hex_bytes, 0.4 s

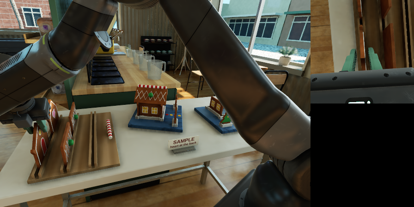R -363 308 464, -14 89 43, 95 0 31, 27. Base. Camera 429, 1 41 91, 100 -4 0

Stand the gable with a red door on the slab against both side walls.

800800800800800800F07800800800
